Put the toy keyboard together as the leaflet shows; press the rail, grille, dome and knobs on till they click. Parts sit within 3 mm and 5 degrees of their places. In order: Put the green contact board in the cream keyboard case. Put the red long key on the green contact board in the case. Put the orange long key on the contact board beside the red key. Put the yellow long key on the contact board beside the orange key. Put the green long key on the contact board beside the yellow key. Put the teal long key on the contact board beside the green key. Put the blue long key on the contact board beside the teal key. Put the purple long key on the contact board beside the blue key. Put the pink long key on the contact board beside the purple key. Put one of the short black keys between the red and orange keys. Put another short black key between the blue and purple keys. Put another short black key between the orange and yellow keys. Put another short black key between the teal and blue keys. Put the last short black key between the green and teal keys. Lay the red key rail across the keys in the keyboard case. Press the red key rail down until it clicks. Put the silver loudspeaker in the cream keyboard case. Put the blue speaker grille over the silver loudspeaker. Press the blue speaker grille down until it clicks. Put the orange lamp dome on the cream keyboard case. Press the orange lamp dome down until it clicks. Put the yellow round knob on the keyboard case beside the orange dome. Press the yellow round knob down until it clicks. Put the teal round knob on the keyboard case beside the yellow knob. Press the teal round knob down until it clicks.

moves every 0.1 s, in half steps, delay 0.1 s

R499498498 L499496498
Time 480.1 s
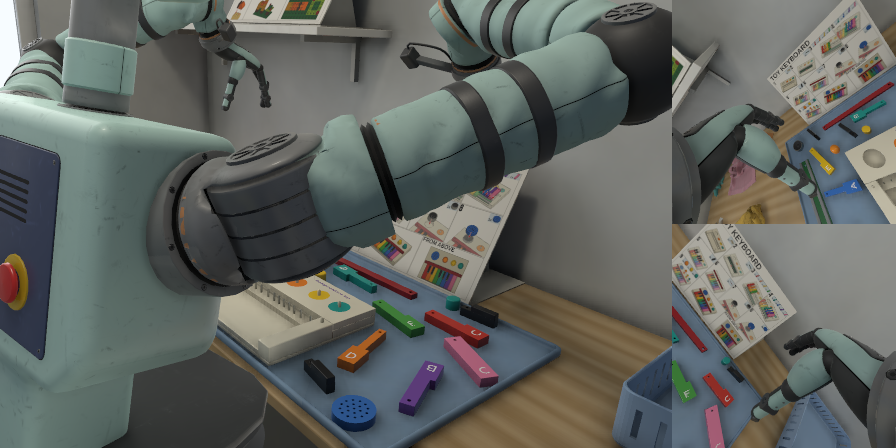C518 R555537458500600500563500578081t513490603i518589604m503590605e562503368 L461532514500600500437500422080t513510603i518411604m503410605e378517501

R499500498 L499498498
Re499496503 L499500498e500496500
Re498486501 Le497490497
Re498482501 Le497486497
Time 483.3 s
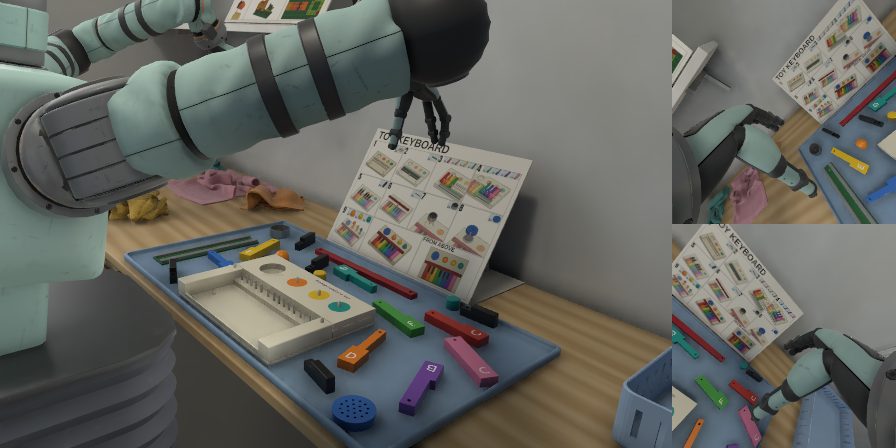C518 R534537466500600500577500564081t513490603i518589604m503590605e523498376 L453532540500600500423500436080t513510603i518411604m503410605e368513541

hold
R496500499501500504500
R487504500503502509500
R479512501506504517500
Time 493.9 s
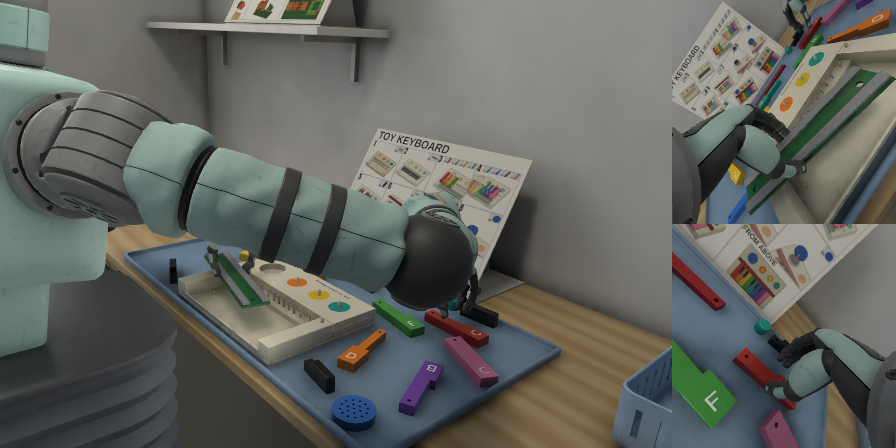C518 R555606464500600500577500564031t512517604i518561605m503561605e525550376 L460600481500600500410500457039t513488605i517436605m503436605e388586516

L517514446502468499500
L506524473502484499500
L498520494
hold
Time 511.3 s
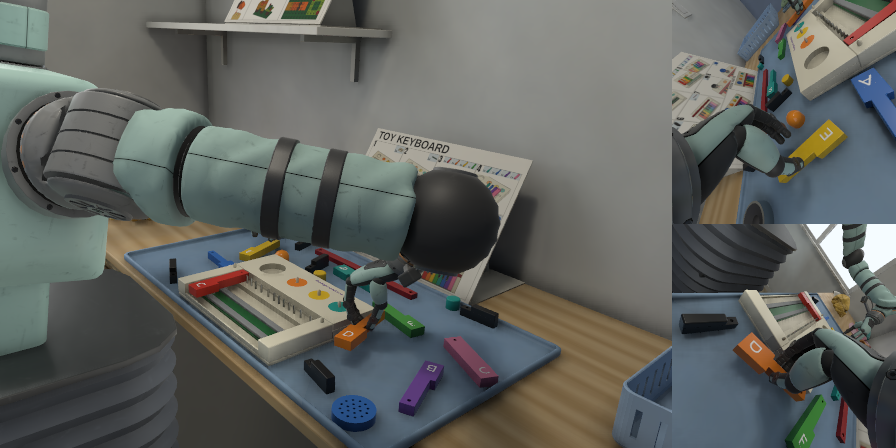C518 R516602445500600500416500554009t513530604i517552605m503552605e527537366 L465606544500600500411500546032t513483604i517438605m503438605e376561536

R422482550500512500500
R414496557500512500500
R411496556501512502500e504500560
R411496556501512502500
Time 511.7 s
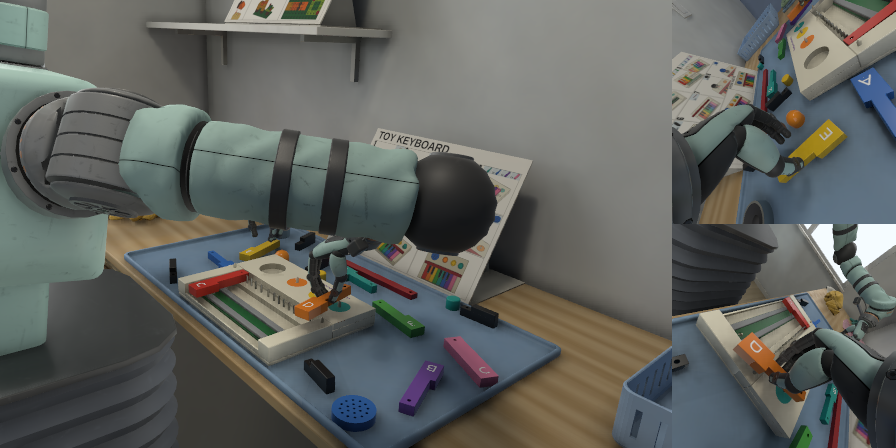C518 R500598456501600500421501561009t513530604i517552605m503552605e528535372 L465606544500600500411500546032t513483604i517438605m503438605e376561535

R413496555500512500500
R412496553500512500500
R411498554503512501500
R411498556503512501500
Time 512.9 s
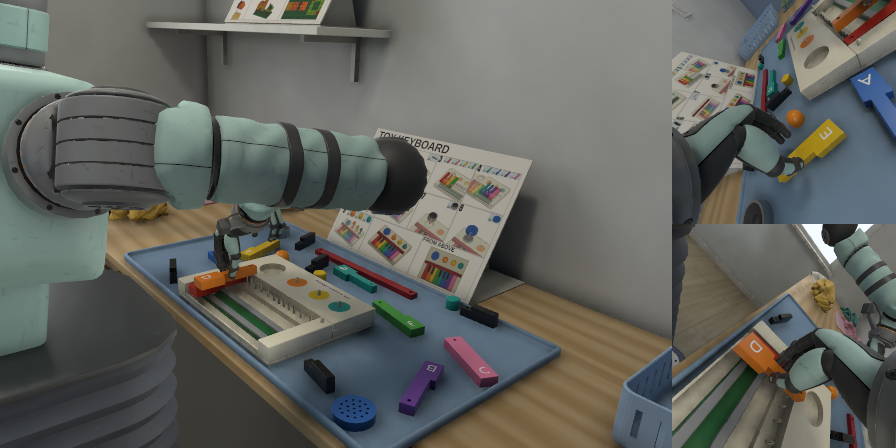C518 R458602484500600500435500576009t513530604i517552605m503552605e519538413 L465606544500600500411500546032t513483604i517438605m503438605e376562536

hold
hold
R499498496t501515495
R501498496500498500500
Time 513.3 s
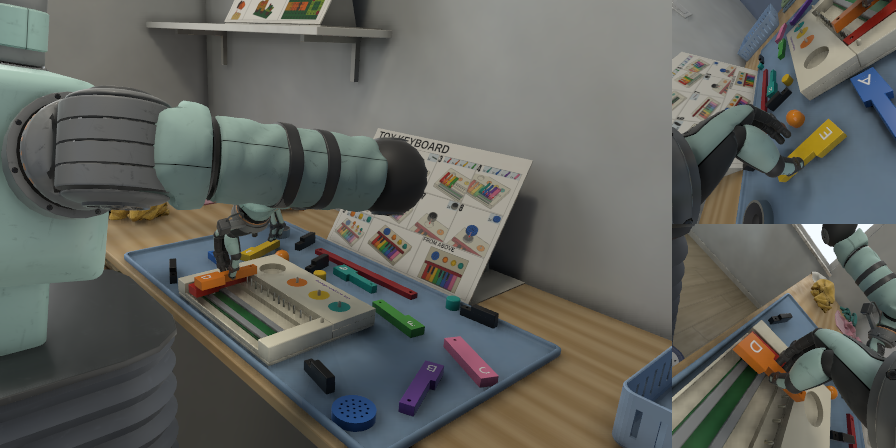C518 R458602484500600500435500576009t513530604i517552605m503552605e519539413 L465606545500600500411500546032t513483604i517438605m503438605e376562536

R501498496500496500500
R502498495500494500500
R502500495501492502500
R502500495499492503500
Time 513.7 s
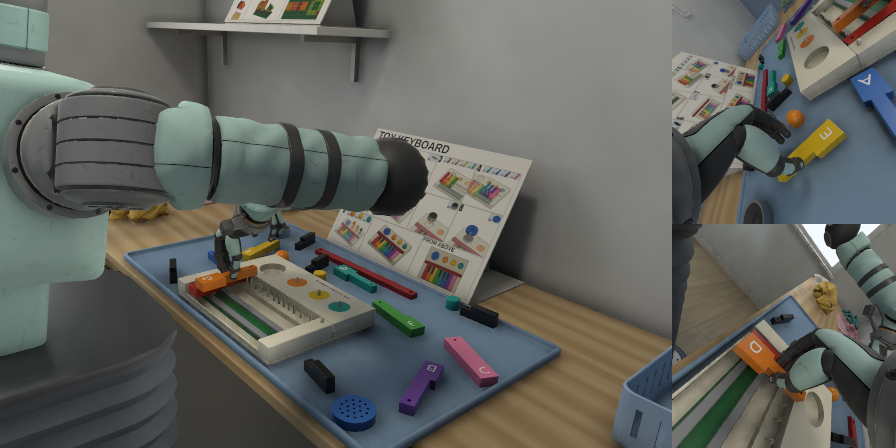C518 R458602483500600500433500574009t513530604i517551605m503552604e519539412 L465606544500600500411500546032t513483604i517438605m503438605e376562536

R502500493499494503500
R500500494500496500500
R499504496
R499508498
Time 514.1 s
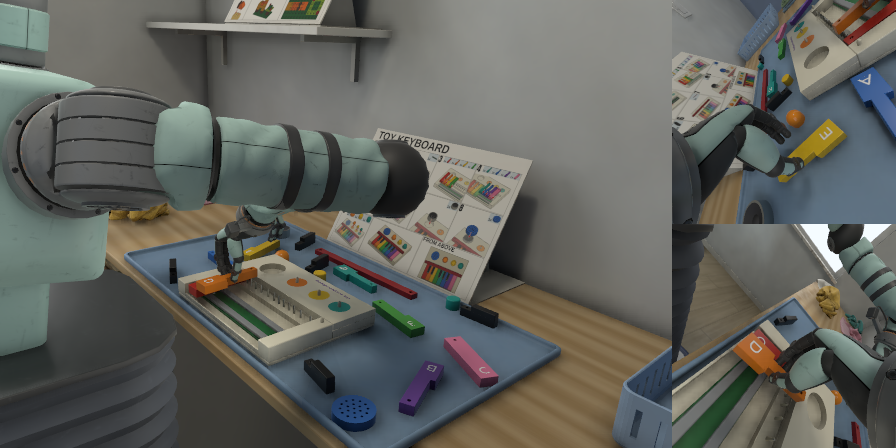C518 R459603483499600500430499571009t513530604i517551605m503552604e519539412 L465606544500600500411500546032t513483604i517438605m503438605e376562536

R499508498
R499506496
hold
hold
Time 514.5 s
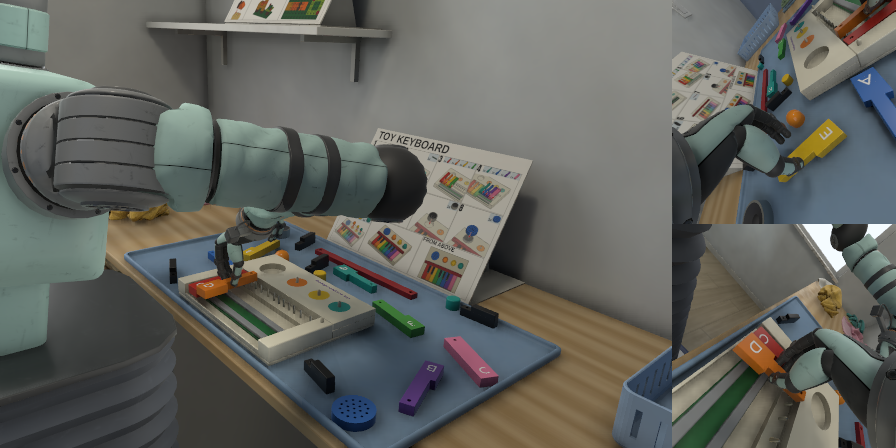C518 R459605483499600500430499571009t513530604i517551605m503552604e519541412 L465606545500600500411500546032t513483604i517438605m503438605e376562536

hold
hold
hold
R501498496
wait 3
R498498501500506500500 L499510496
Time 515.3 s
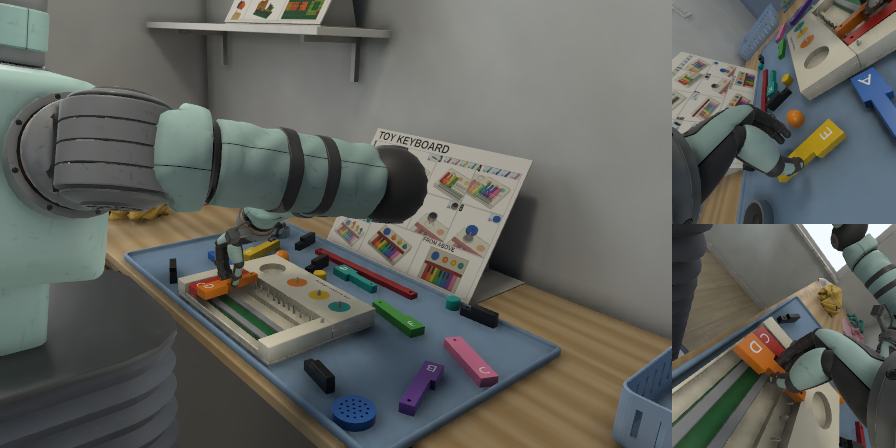C518 R459606483499600500430499571009t513530604i517551605m503552604e519541412 L465606544500600500411500546032t513483604i517438605m503438605e376562536

R497498503500512500500 L497524497
R496498501 L497528497498500501500
Rt500512496i500492498m501496499 L499524496t500497500i500503500m500503500
Rt500504499i500497500m500499500 L499510496t500495500i500505500m500505500
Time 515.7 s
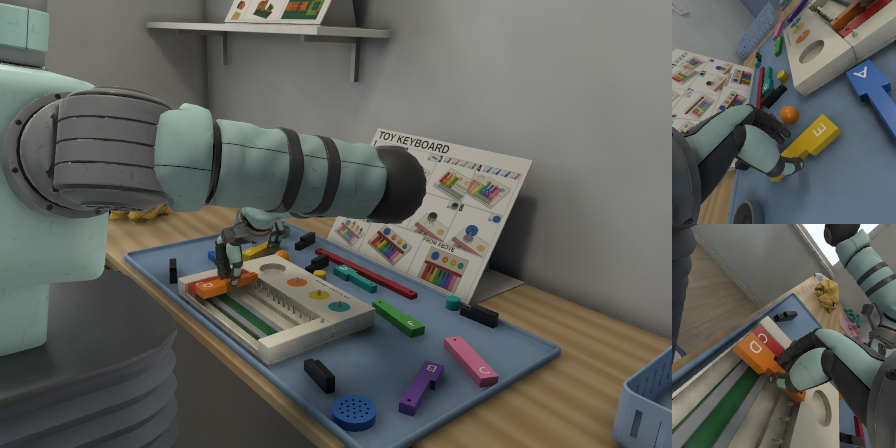C518 R459606483499600499433500575009t513530604i517551605m503552604e519541412 L465610544500600500411500546032t513483604i517438605m503438605e376564535

Rt500499500i500501500m500501500 L499500498t500495500i500505500m500505500
Rt500499500 Lt500495500i500505500m500505500
Rt500498500i500502500m500502500 Lt500496500i500505500m500505500
Rt500498500i500503500m500503500 Lt500496500i500505500m500505500
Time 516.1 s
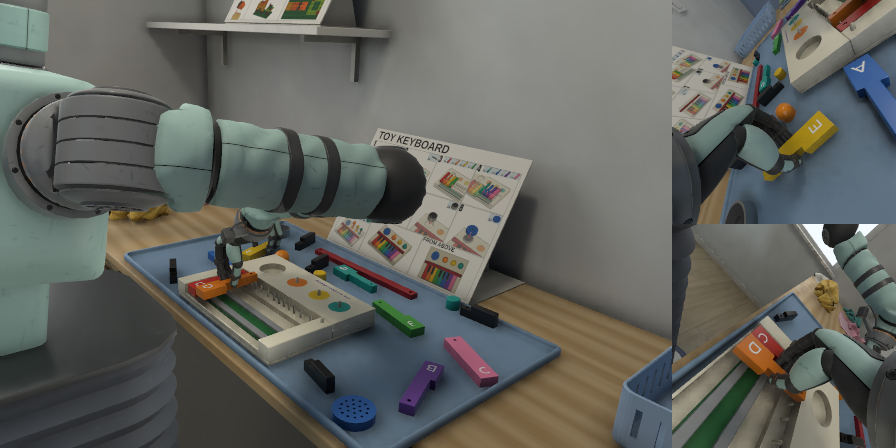C518 R458606483499600500433500575012t513528605i517553605m503553605e519541412 L465612544500600499411500546022t513478604i517444605m503443605e376565534

Rt500498500 Lt500501500i500502500m500505500
Rt500497500m500501500 Lt500494499i500504499m500501499
Rt500497500i500500499 Lt501488496i500507497m500502498
Ri500499500 Lt502481494i500510496m500503497
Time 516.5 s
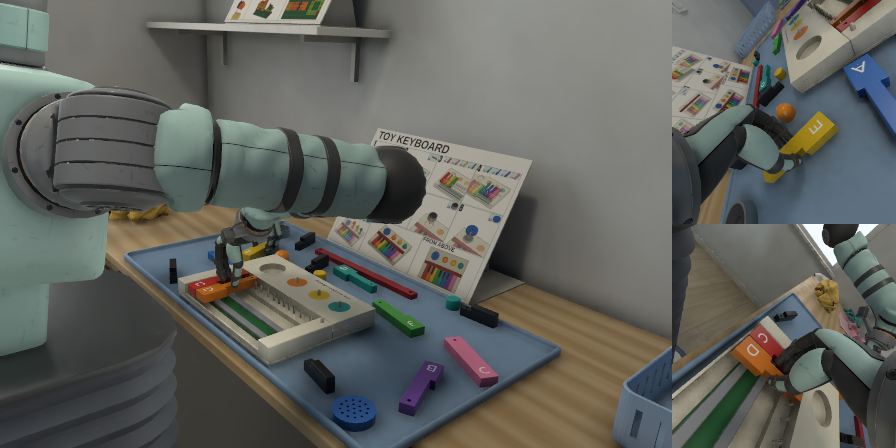C518 R458606483499600500433500575017t512526605i517556605m503556605e519541412 L465612544500600499411500546019t513478605i517446606m503447606e376565534

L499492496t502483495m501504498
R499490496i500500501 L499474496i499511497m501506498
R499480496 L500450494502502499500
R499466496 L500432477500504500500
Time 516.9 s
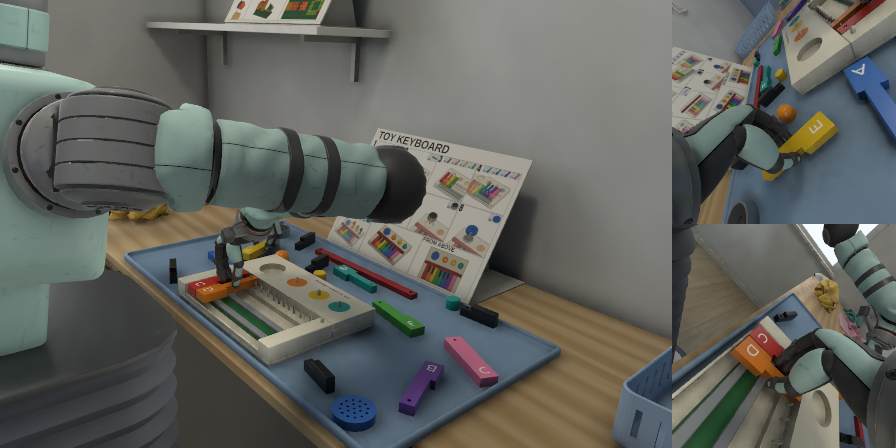C518 R458605483499600500433500575019t512524605i517555605m503555605e519541412 L464610544500600499411500546017t513475604i518447605m504446605e376564535

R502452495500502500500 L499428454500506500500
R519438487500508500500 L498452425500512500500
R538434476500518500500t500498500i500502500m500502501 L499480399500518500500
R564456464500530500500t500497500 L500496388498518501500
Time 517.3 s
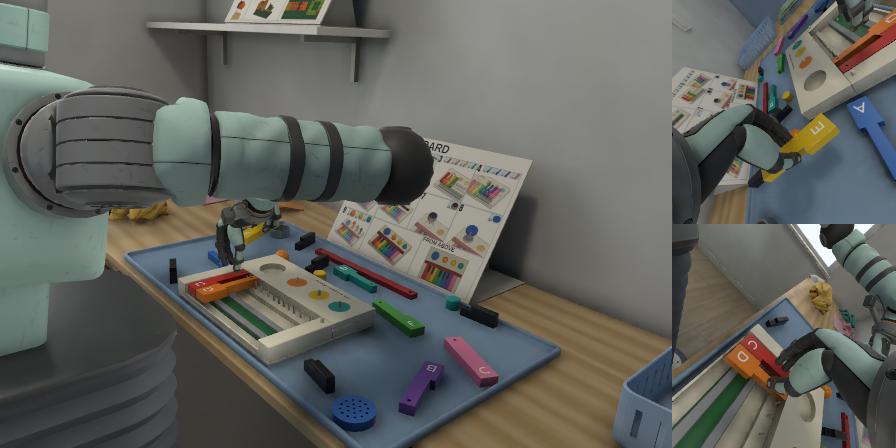C518 R460596482499600500436500576019t512524605i517555606m503555605e521534410 L464598535500600500414500551016t513476604i517447605m504446605e374558537

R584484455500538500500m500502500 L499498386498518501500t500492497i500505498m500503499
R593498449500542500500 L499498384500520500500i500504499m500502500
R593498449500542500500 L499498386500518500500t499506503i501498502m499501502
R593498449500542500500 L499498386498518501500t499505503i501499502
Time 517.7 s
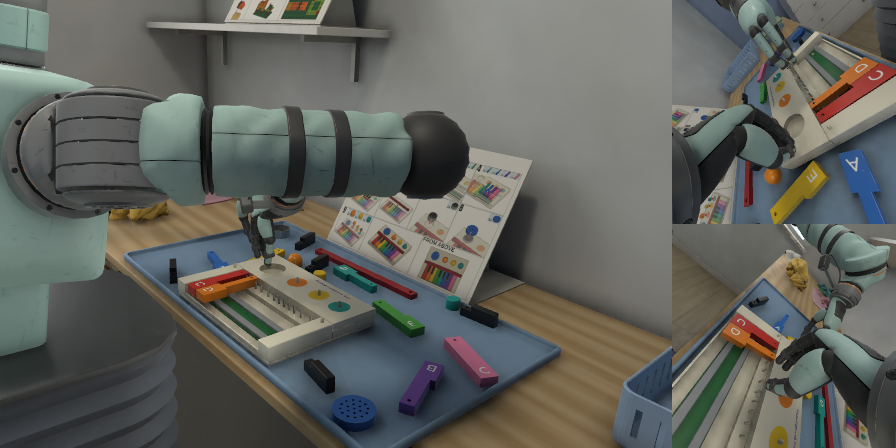C518 R477590474499600500458499591023t512521605i517557606m503557605e527528393 L464598511500600501422500563000t514463601i517455603m504452603e376561536

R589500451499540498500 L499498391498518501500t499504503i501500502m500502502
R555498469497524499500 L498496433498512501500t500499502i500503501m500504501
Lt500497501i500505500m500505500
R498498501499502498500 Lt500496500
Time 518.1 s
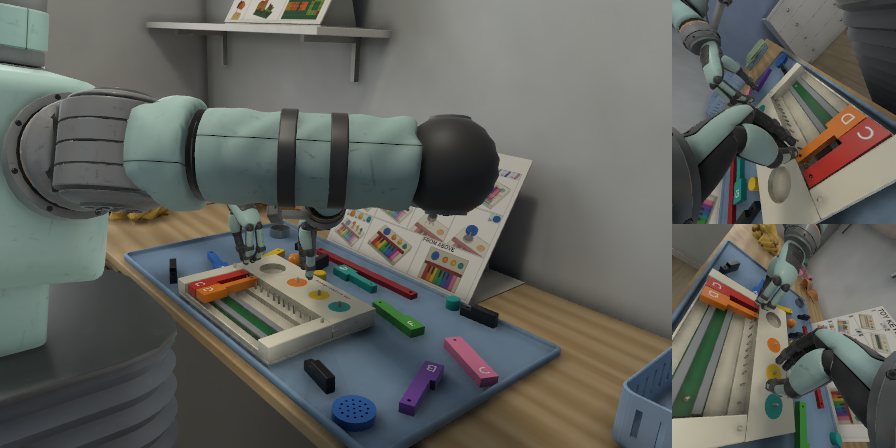C518 R494591464499600501483499599024t512521605i517557606m503557605e528527377 L464598490500600501429499571002t513468604i518454606m503453605e383564534

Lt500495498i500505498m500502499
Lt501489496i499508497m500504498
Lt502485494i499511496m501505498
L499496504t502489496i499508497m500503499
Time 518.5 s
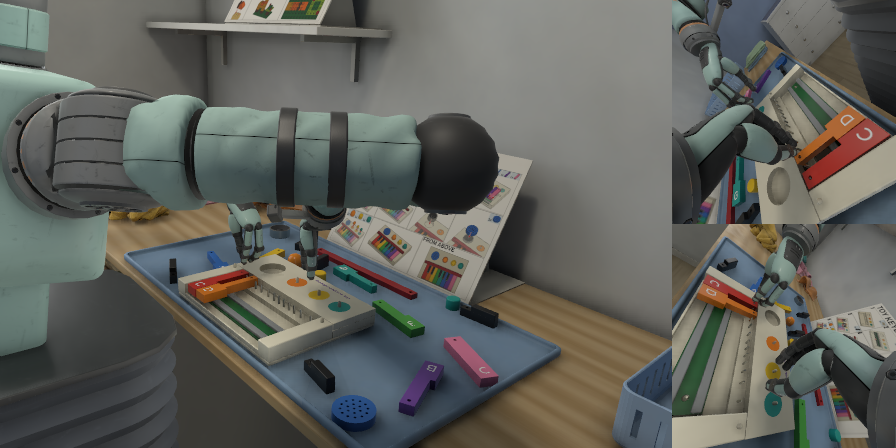C518 R495591464499600500485500599024t512521605i517557606m503557605e528527377 L464598490499600500430500571000t512465604i518458605m503458605e383564534

L502498525500494500500t501499498i499500499m500496500
L504500549500490500500t501512501i500487502m500488501
L507500576500486500500t501518501i501479502m500484501
L511500595502480499500t501516501i501481501m500484501
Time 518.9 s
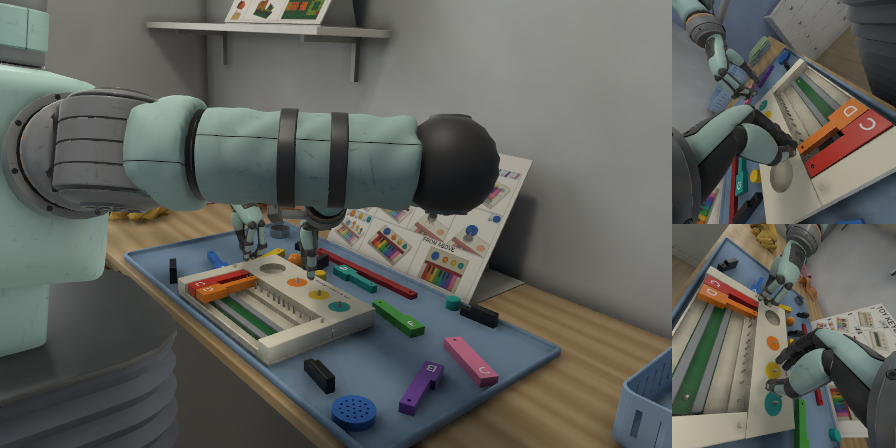C518 R495591464499600500485500599024t512521605i517557606m503557605e528527377 L465598495499600499427500569000t511466604i518458605m503455605e381563535

L511500602502478499500i499485499m500490500
L512502604501478497500i499495498
L510510598501480497500
L507520584502484499500
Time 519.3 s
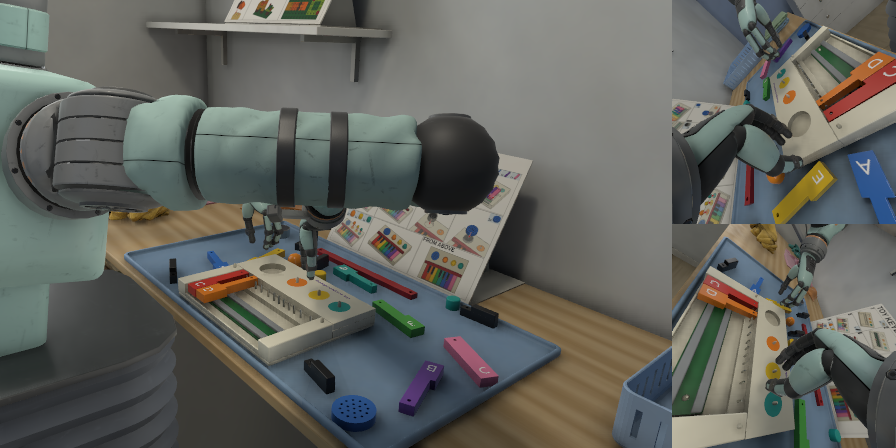C518 R495591464499600500485500599024t512521605i517557606m503557605e528527377 L468599518500600499418500557029t512481605i518439606m503440605e377560536

L505530547502490499500
L503532514
L500518500
hold
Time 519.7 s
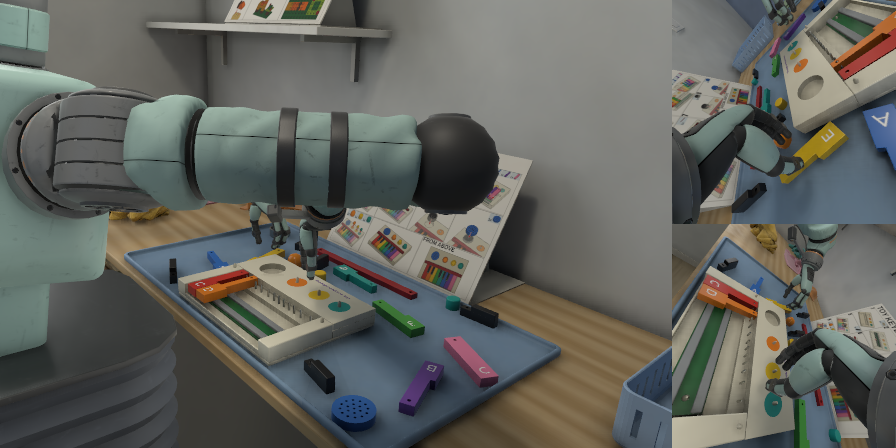C518 R495591464499600500485500599024t512521605i517557606m503557605e528527377 L469605530500600499413501550030t513482605i518440605m503440605e378562535

L497498499
R499498498
L497500499
L496512499
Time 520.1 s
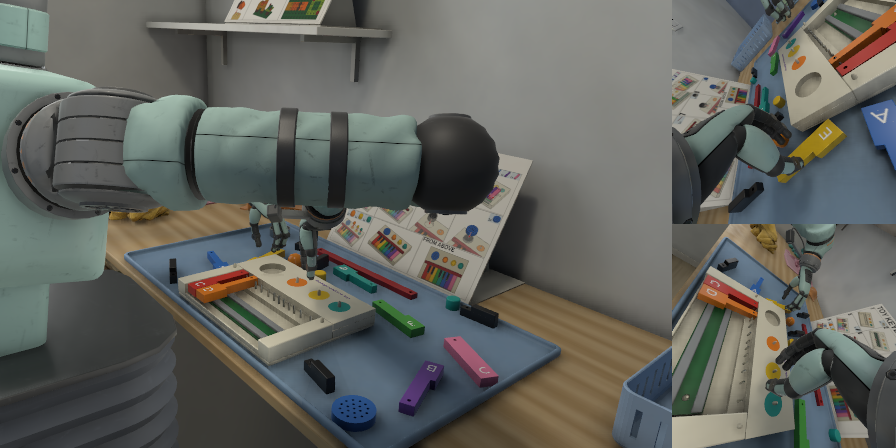C518 R495591464499600500485500599024t512521605i517557606m503557605e528527377 L469606530500600500413500550030t513482605i518440605m503440605e378562535

L494524500501500502500
L496526499
L497520499
L499510498
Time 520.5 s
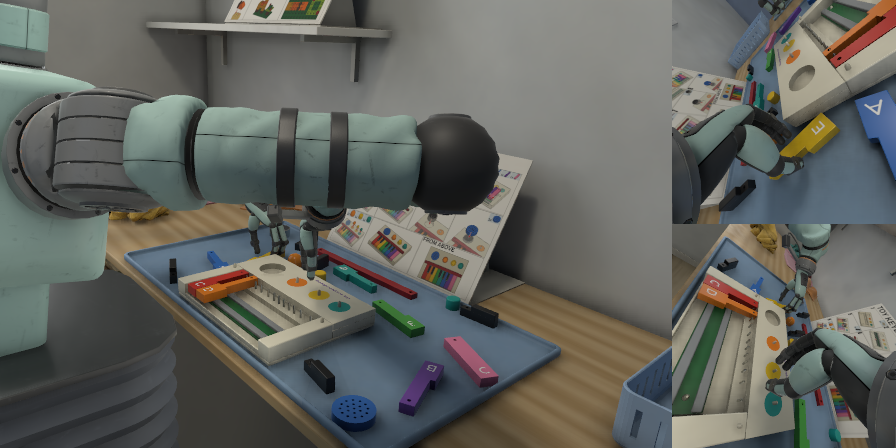C518 R495591464499600500485500599024t512521605i517557606m503557605e528527377 L468610530500600500413499550030t513482605i518440605m503440605e377564534

hold
hold
Lt500495500i500504500m500504500
Lt500494500i500505500m500505500
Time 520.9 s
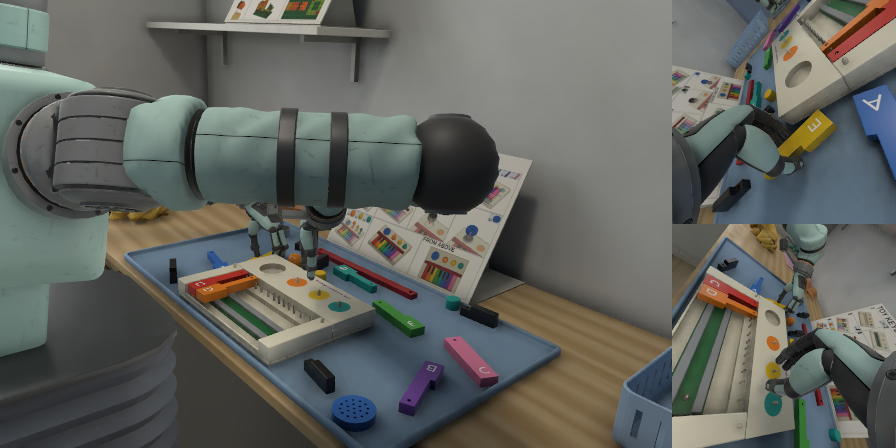C518 R495591464499600500485500599024t512521605i517557606m503557605e528527377 L468612530500600500413500550030t513482605i518440605m503440605e377565534

Lt500494500i500505500m500505500
Lt500495500i500505500m500505500
Lt500496500i500505500m500505500
Lt500499500i500501500m500501500
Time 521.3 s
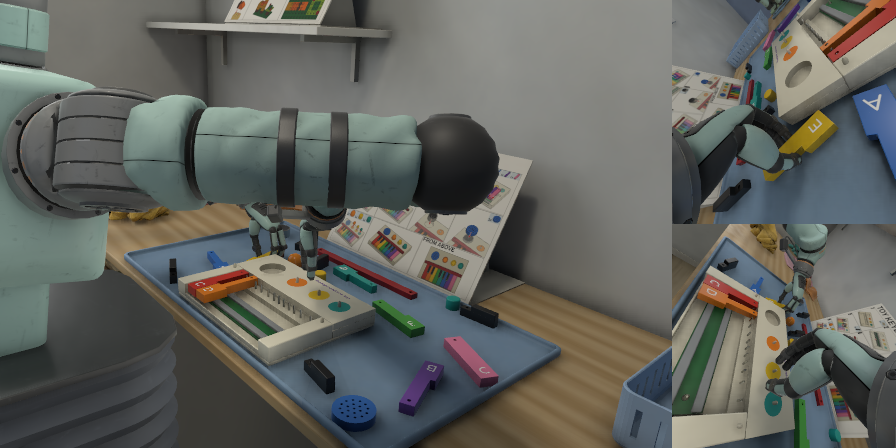C518 R495591464499600500485500599024t512521605i517557606m503557605e528527377 L468612530500600500413500550019t513477605i518445606m503445606e377565534

Lt501492498i500504499m500501499
Lt501486495i499507497m500503498
L499490498t502482494i499510496m500505497
L499470498t501484495
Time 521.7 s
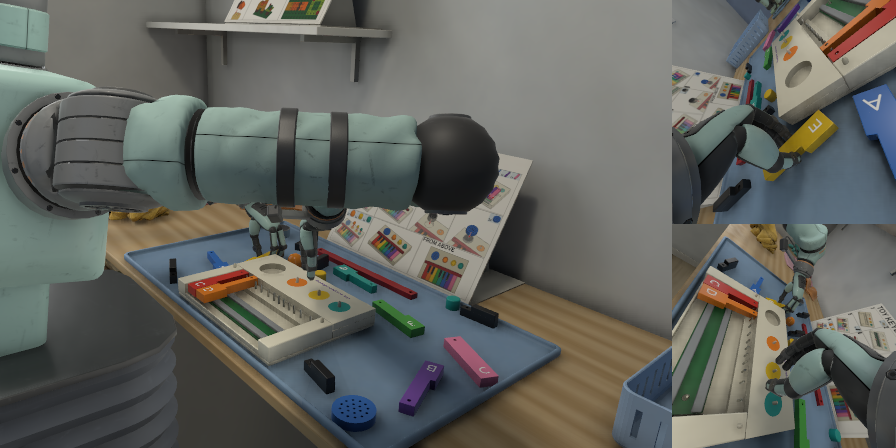C518 R495591464499600500485500599024t512521605i517557606m503557605e528527377 L468612530499600500413499550017t513475604i518446605m503445605e377565534

L497448492t501484495i500512497m500506498
L496430476500504500500
L495430453500508500500
L493458424500514500500
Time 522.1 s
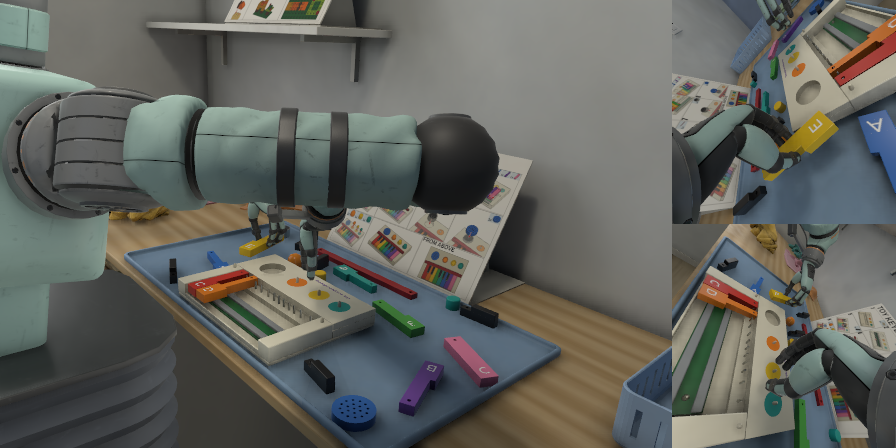C518 R495591464499600500485500599024t512521605i517557606m503557605e528527377 L468601527500600501414499552016t513475604i518446606m503446605e377560536

L492486401498518501500e511514494
L490498391498520501500
L492498389500522500500
L490496391500522500500
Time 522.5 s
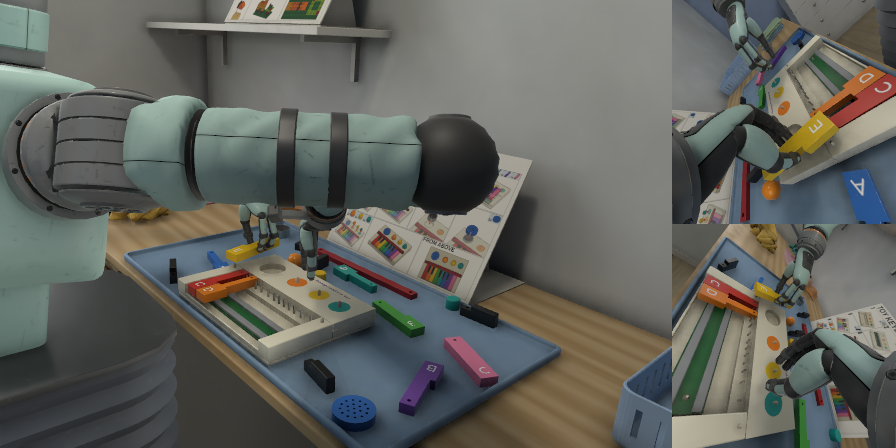C518 R495591464499600500485500599024t512521605i517557606m503557605e528527377 L466598505500600501422499563016t512475604i518446606m503446605e378561536

L490498391498520501500
L490500396497520499500
L491504412497518499500
L493518443498510501500
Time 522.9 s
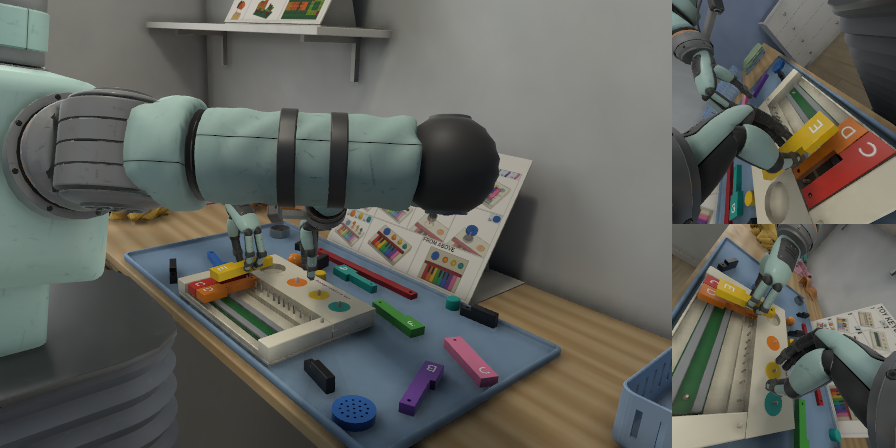C518 R495591464499600500485500599024t512521605i517557606m503557605e528527377 L464598482500600501433500574016t512475604i518446606m503446605e385564534

L497526473500504500500
L499516492500502500500
L497502497
L497496499
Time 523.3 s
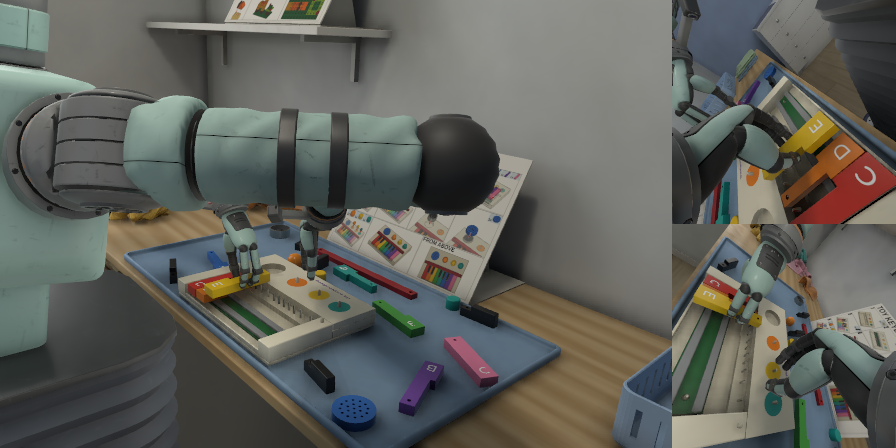C518 R495591464499600500485500599024t512521605i517557606m503557605e528527377 L464602477500600500435500576016t512475604i518446606m503446605e388568531

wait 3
L498498501
hold
hold
L497500499496496501500
L497504499494494502500
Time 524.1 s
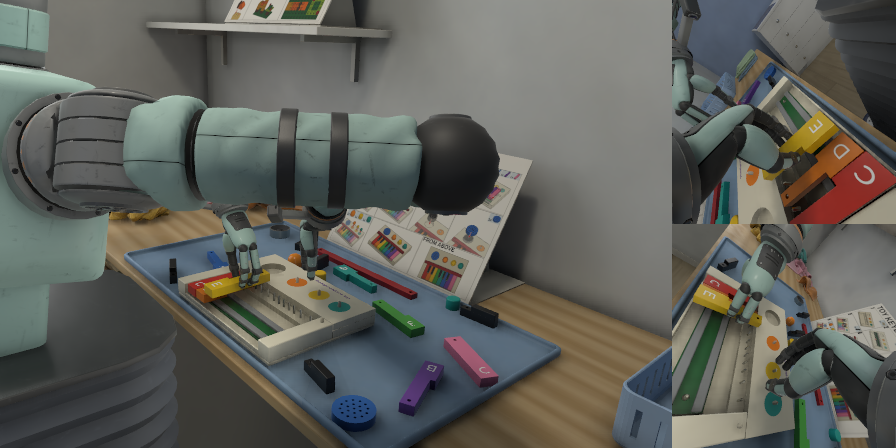C518 R495591464499600500485500599024t512521605i517557606m503557605e528527377 L464602477500600500435500576016t512475604i518446606m503446605e388568531

L497506499496494499500
L497508499
L497508499500500500500
L499506498
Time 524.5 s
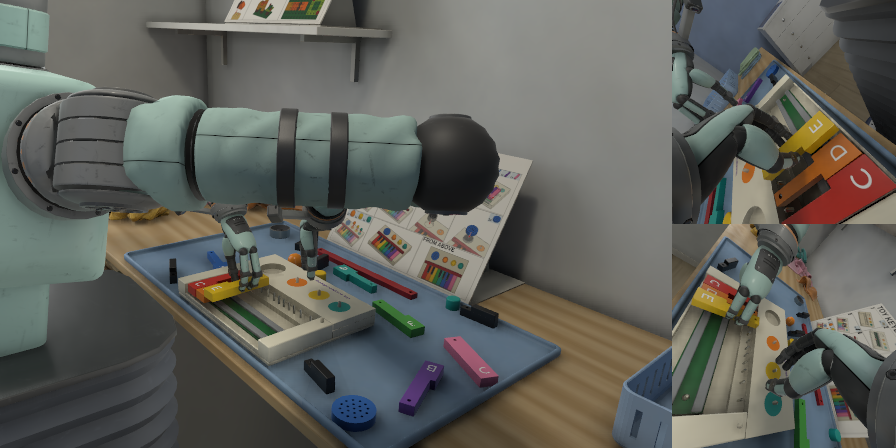C518 R495591464499600500485500599024t512521605i517557606m503557605e528527377 L464604477499600497432502574016t512475604i518446606m503446605e386570530

L499502498
hold
L497498499
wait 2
L498502501500504500500
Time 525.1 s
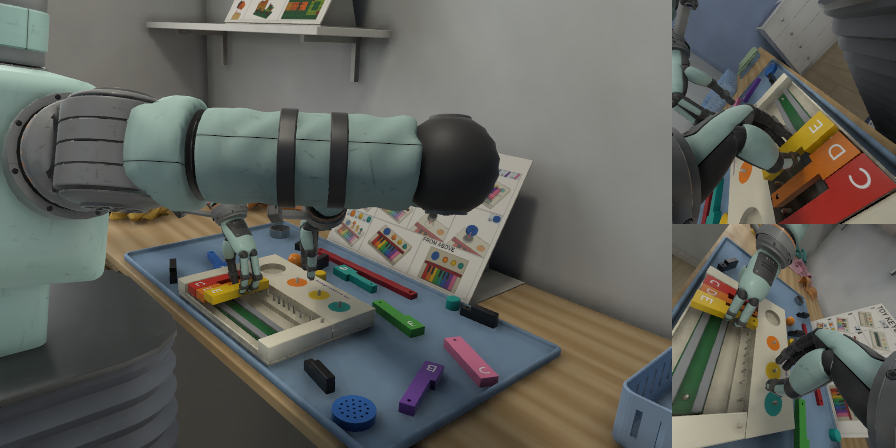C518 R495591464499600500485500599024t512521605i517557606m503557605e528527377 L464605477499600497433502574016t512475604i518446606m503446605e386571530

L498504501500506500500t502488497i499509497m501505499
L498502501t501496499i500503499m500502499
Lt500501500i500499500m500499500
Lt500501500i500498500
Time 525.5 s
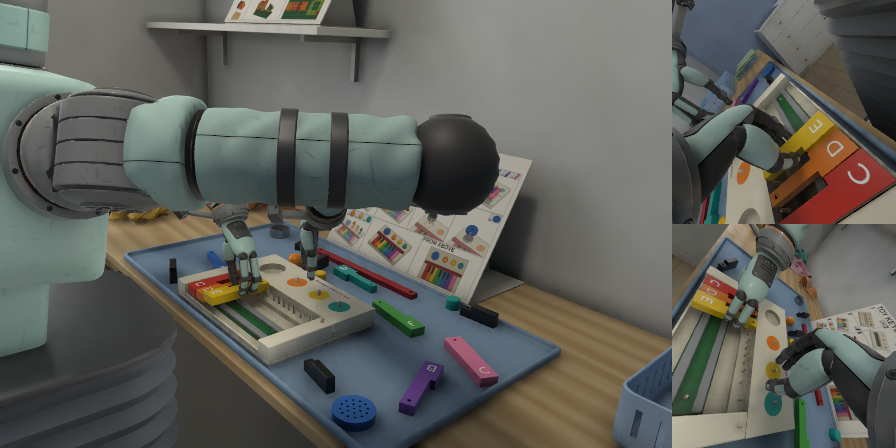C518 R495591464499600500485500599024t512521605i517557606m503557605e528527377 L464606477499600497435502576017t513475604i518446606m503446605e386571530

Lt500501500i500498500m500498500
Lt500502500i500498500m500497500
Lt500504500i500497500m500496500
Lt500503500i500497500m500497500
